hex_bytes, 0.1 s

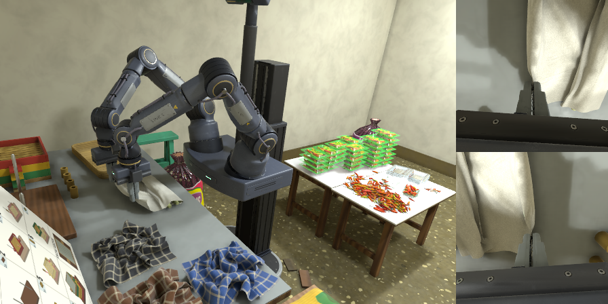R -370 560 1018, 4 100 3, -77 5 -64, 2. L -264 562 901, 4 100 4, 77 -6 64, 2. Base. Camera 1390, 3 39 92, 100 -7 0

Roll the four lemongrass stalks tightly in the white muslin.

8027B77A1800800800F907FD83C7A9800800800F92800800800
